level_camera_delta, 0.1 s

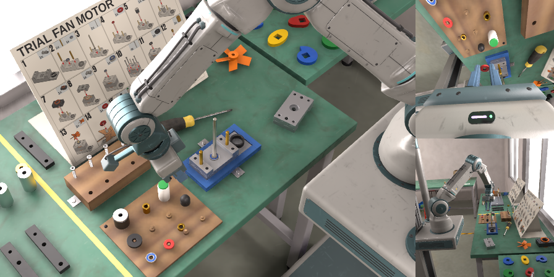R -57 991 699, 32 93 17, -47 0 88, 20. Base. Camera 1117, 0 78 62, 100 0 0

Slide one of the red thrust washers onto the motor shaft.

R521465532500500499480 B500500500
